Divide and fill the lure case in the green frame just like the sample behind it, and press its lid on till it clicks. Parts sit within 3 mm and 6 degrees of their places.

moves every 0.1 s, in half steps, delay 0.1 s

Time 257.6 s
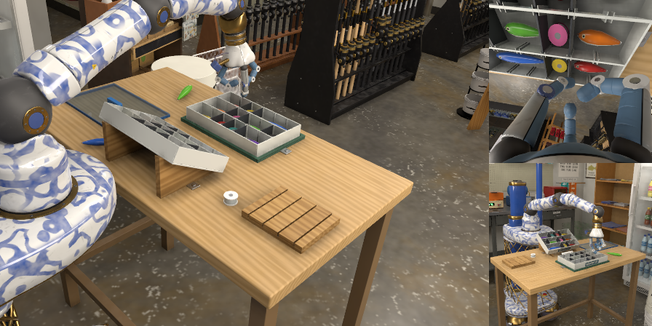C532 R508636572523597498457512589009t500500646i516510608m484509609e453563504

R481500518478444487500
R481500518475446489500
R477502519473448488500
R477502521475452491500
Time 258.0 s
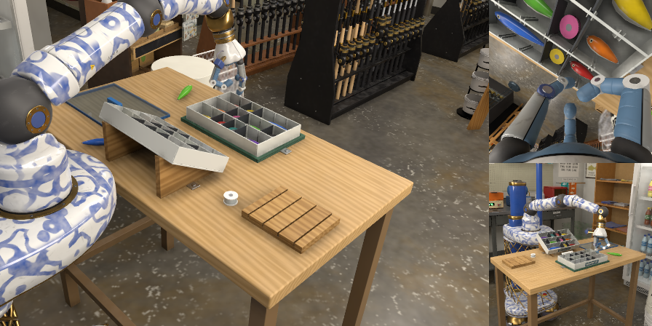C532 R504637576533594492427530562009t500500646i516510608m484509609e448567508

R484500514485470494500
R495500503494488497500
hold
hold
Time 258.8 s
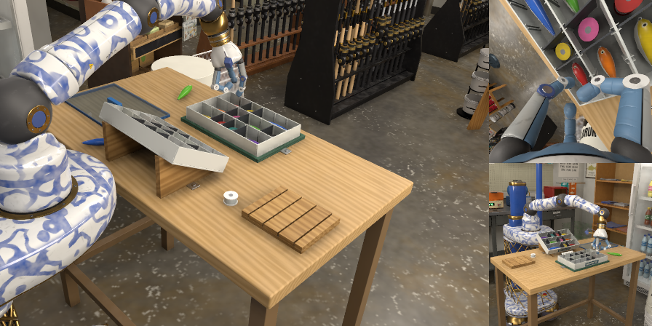C532 R506641575537593494411537527009t500500646i516510608m484509609e448565507

R509536495496486501500
R505526497
R500516500
R498512500
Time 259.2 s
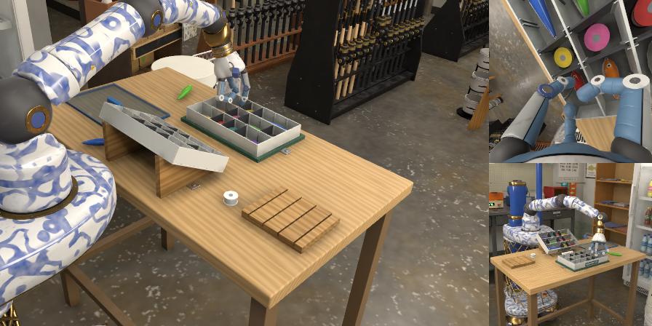C532 R507646574537593494410537523009t500500646i516510608m484509609e450567507

hold
R498500502
R497498504
R495500503
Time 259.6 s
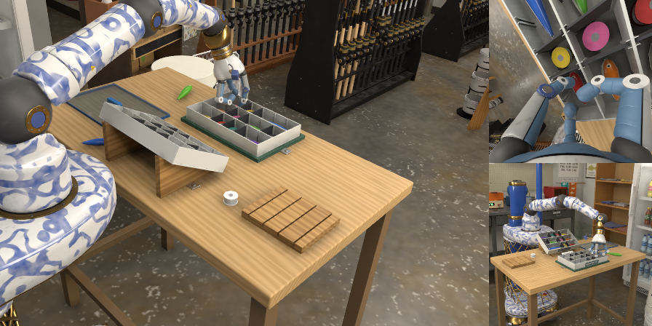C532 R507646575537593494410537523009t500500646i516510608m484509609e449567507

hold
R500498500
R500494500
R500488500
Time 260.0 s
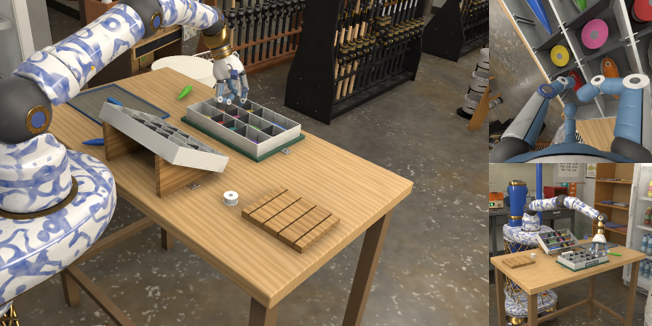C532 R506646575537593494410537523009t500500646i516510608m484509609e449567507

R500478500
R498470502
R486462512
R475458523
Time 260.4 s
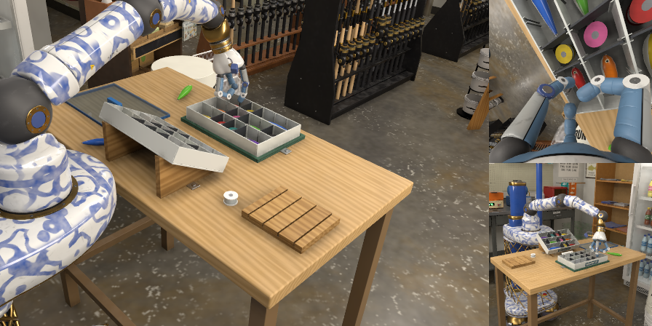C532 R505640576537593494410537523009t500500646i516510608m484509609e448565507

R479472519
hold
hold
hold
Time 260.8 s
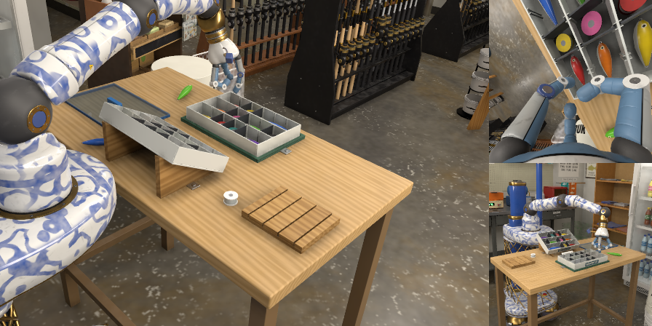C532 R503637578537593494410537523009t500500646i516510608m484509609e447566508

R512508486
R524516475500502500500
R523528477
R514534488
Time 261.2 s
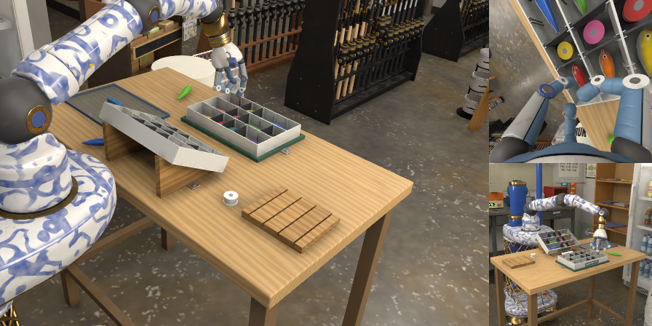C532 R506640575537593494410537524009t500500646i516510608m484509609e449565507

R505534495
R500524498
R500518500
R500512500
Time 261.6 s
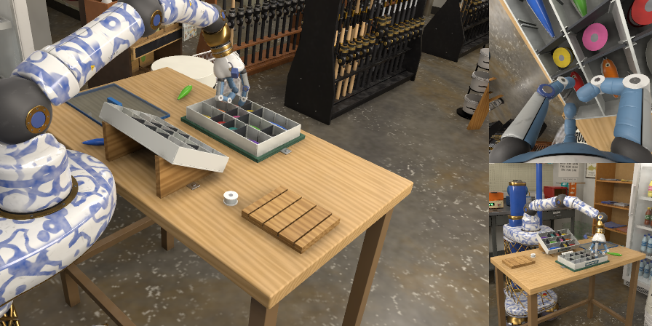C532 R507646574537593494410537524009t500500646i516510608m484509609e449567507

R498506502
hold
R497498504
R497498504
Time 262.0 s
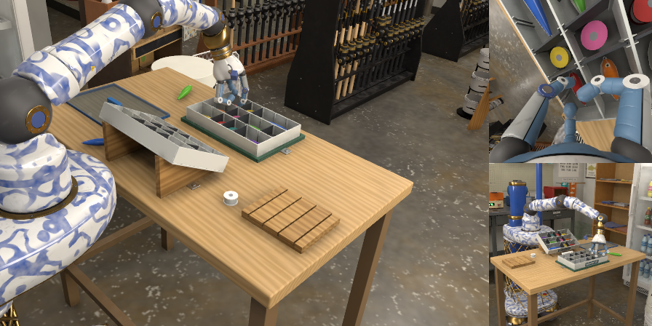C532 R506647575537593494410537524009t500500646i516510608m484509609e449567507

hold
hold
R500494498
R500488500
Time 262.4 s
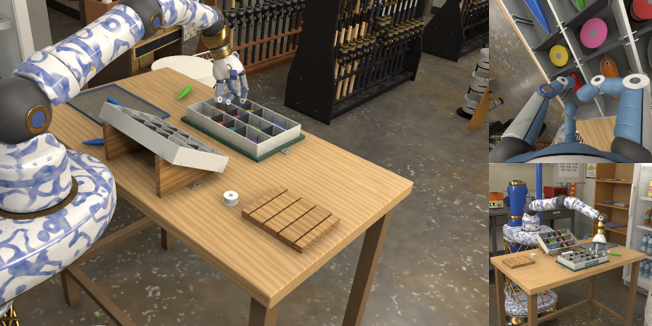C532 R506646575537593494410537524009t500500646i516510608m484509609e449567507

R500478500
R498470502
R486460512
R475458523
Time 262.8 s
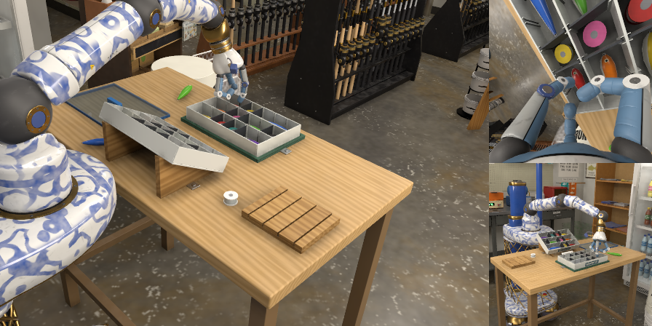C532 R505640576537593494410537524009t500500646i516510608m484509609e448565507

R479474519
hold
R500500500
hold
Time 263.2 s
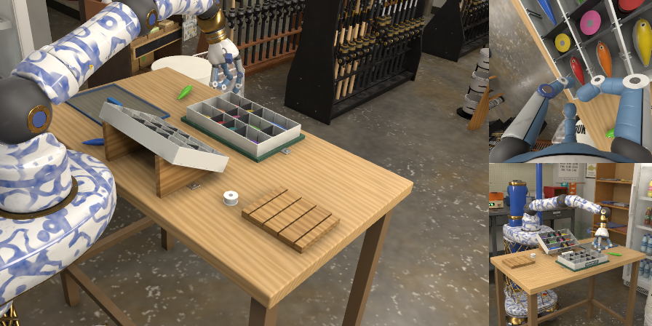C532 R502637578537593494410537524009t500500646i516510608m484509609e446567509

R498498498502502502500
R488498484507516505500
R476498470513530510500
R468496465516542514500
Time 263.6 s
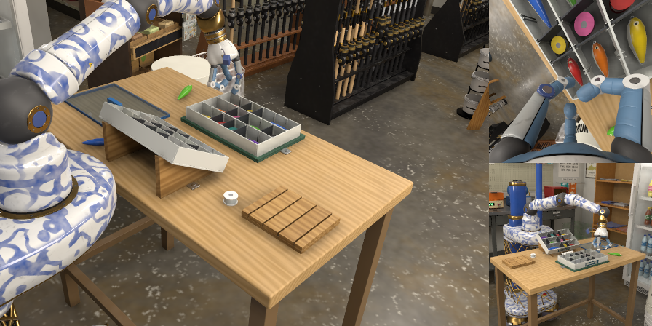C532 R499637574531595495413531539009t500500646i516510608m484509609e447560506

R470498468516546516500
R474498468516548518500
R474498470514550518500
R476498470512550518500
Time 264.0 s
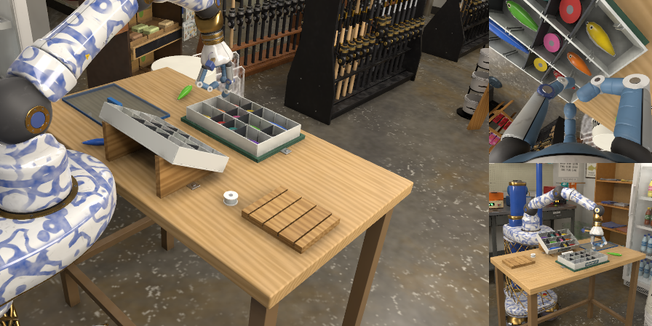C532 R493637568518598497431515571009t500500646i516510608m484509609e448550500

R476498470510550517500
R474498470509548519500
R472498468507548519500
R470500466504546517500
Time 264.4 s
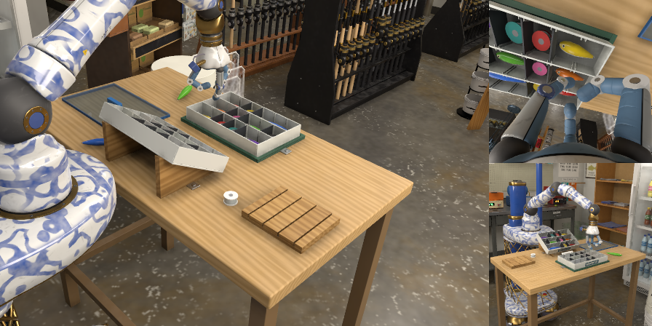C532 R487636562507600500456503590009t500500646i516510608m484509609e448543495

R470500466502538514500
R483500477501522510500
hold
hold
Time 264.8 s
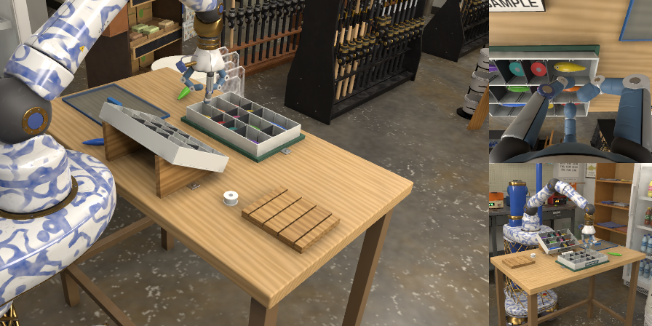C532 R483637558500600500473500596009t500500646i516510608m484509609e448540492

hold
R509506491475500492500
R518516484450500485500
R516530488450500485500
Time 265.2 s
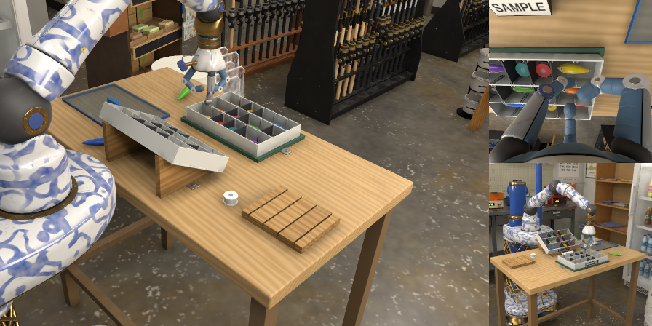C532 R486639555506597478473522594009t500500646i516510608m484509609e447547499

R509540491461500489500
R505536493479500493500
R500528498
R500516498
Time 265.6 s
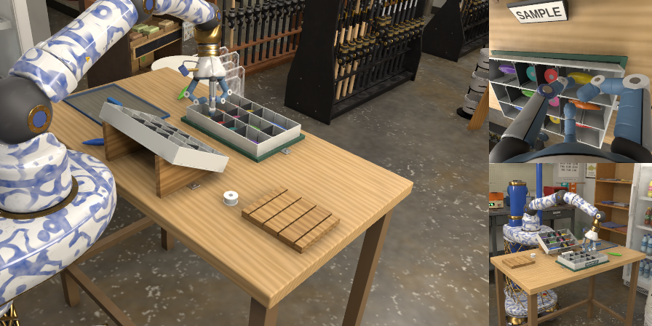C532 R487645554509594466475535590009t500500646i516510608m484509609e446560506

R500510500
R500506502
R498502502
R498500502
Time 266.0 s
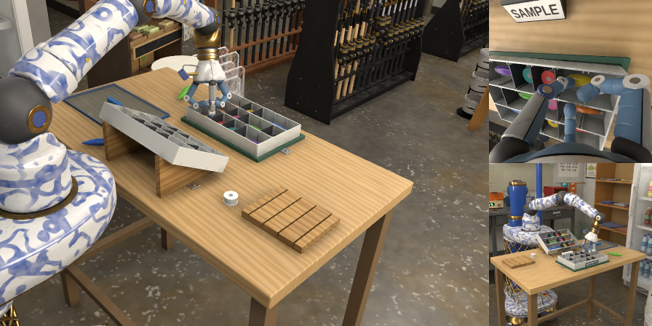C532 R487647554509594466475535590009t500500646i516510608m484509609e446561507

R498500502
hold
hold
R500494500t500500501
R500488500
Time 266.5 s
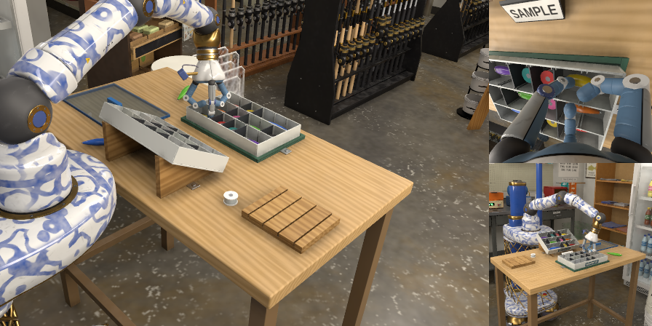C532 R486646554509594466475535590009t500500647i516510608m484509609e446561507

R500478500
R502470502
R506460513t500500499
R509458523
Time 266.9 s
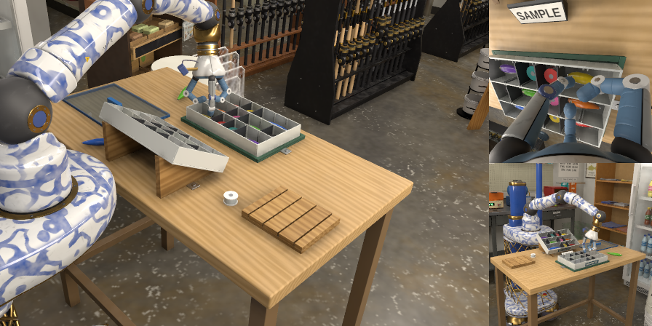C532 R487641555510594466475535590009t500500647i516510608m484509609e446560506

R506474517
R503490506
hold
R500500500
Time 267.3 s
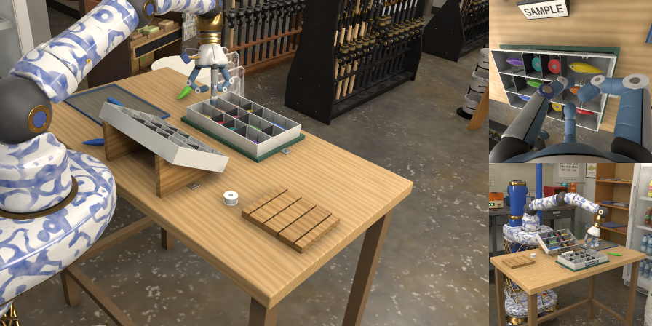C532 R488636558509594466475535590009t500500646i516510608m484509609e446563507

R498502500502502500500
R493502507516510500500
R486502512532520502500
R483504510540528505500
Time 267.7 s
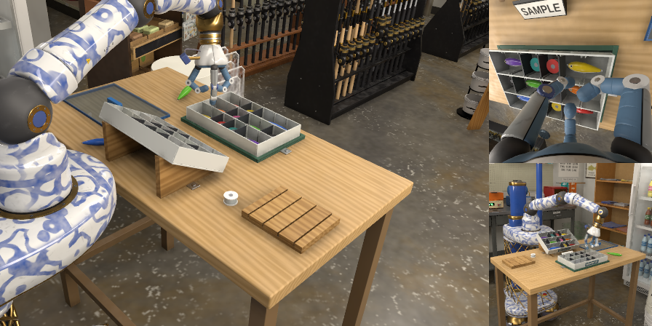C532 R487637559508596473479528594009t500500646i516510608m484509609e446555504

R487510508539528507500
R491522509531522506500
R493532507522516505500
R499536508512508504500
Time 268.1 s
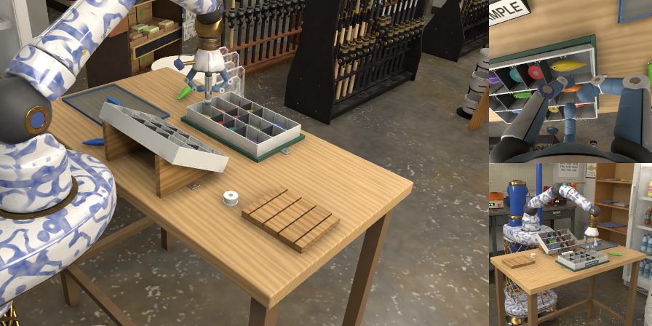C532 R484641561501600497496503600009t500500646i516510608m484509609e448546498

R505530507
R503524505
R502518502
R500510500
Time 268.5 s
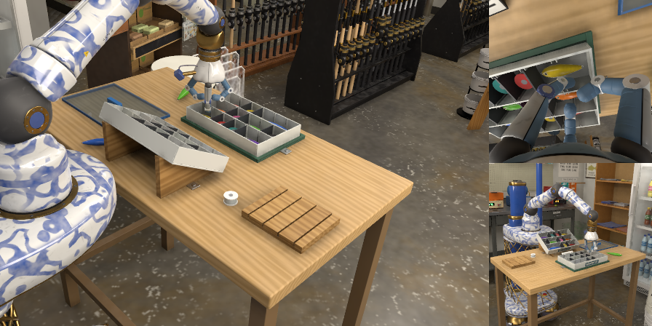C532 R484648563500600500498500600009t500500646i516510608m484509609e449549499

R498506498
R496502497
R496500497
hold
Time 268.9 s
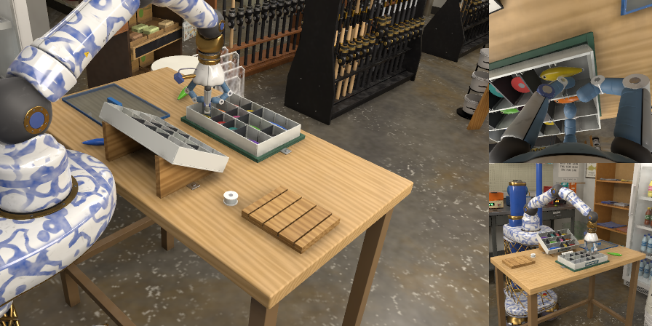C532 R484648563500600500498500600009t500500646i516510608m484509609e449549499

hold
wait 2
R500498500
R500494502
R500486502
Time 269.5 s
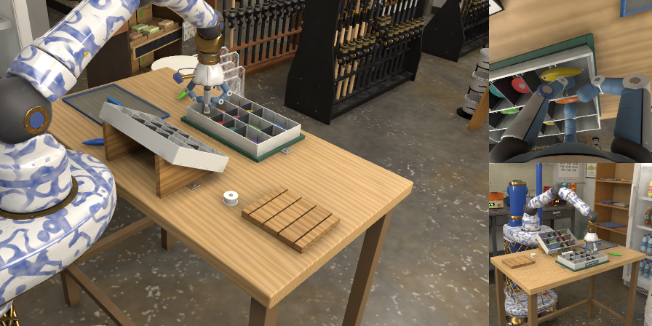C532 R484648563500600500498500600009t500500646i516510608m484509609e449549499

R500478500
R497472495
R495466493
R496460497
